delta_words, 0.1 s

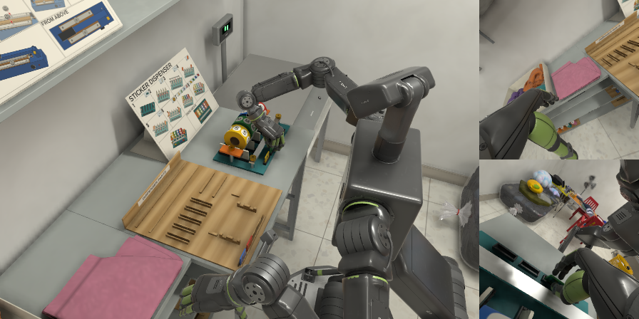R 130 968 1123, 3 100 -2, 92 -3 -39, 12, tips 15 34 124, 24 61 126, 6 61 125, -10 41 62, -21 39 57. L -48 772 377, 1 100 0, 95 -1 -31, 96, tips 15 12 123, 21 -106 124, 4 -106 125, -13 -107 122, -28 -104 102. Base. Camera 1792, 0 68 73, 100 0 0

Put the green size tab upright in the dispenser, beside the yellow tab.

R up 6 open 5t501497501i500501500m500502500r500500502l501500502 L right 0 tipaway 0 B500500500
